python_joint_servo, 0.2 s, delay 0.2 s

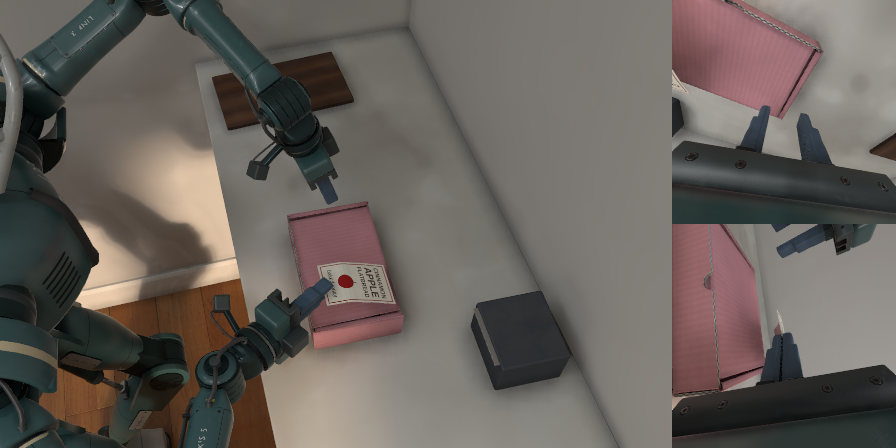R joints 60 56 -89 128 -32 -38 8, 482 -75 983, 81 58 -6, 5 4 100, 0. L joints 117 27 -115 96 -82 70 76, 522 108 1000, 27 1 -96, -18 98 -4, 35. Torso joints 366. Base. Camera 388 -658 1932, 12 59 -80, 98 -21 -1
right.servo_j([1.047, 0.978, -1.550, 2.236, -0.563, -0.670, 0.138])
right.gripper.move(0.000)
left.servo_j([2.034, 0.473, -2.002, 1.670, -1.425, 1.225, 1.325])
left.gripper.move(0.035)
torso.move(0.366)
base.move(0.000, 0.000, 0.000)

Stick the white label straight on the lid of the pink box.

right.servo_j([1.052, 0.712, -1.602, 2.168, -0.520, -0.857, 0.044])
right.gripper.move(0.003)
left.servo_j([2.034, 0.472, -2.002, 1.671, -1.426, 1.225, 1.327])
